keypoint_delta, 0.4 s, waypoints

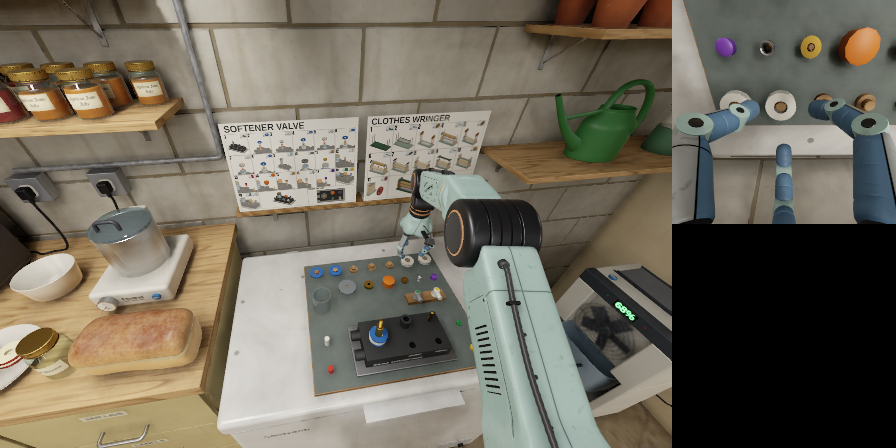R 244 615 623, 0 100 0, -93 0 36, 55, tips 0 -36 147, 31 18 147, -31 18 147. Base. Camera 704, 0 63 78, 100 0 0

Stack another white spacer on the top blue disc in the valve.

R503519507505500500496500504t500500500i501501500m499500500 B500500500
